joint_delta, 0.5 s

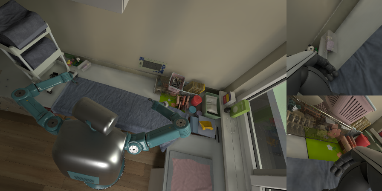R joints -24 123 17 122 53 -67 119, 524 -425 788, 4 -5 -100, 64 -76 6, 40, tips 15 19 124, 21 75 125, 4 75 125. L joints 105 71 -97 108 50 -60 50, 598 394 786, 2 18 -98, -100 -5 -3, 40, tips 15 -19 124, 21 -74 126, 4 -75 125. Torso joints 135. Camera -25 -189 1928, 48 -4 -88, 19 -97 15

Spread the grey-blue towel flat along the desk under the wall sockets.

R486500501497488504509501t500499500i500500500m500500500 L490499498495491510504499t500500500i500500500m500499500
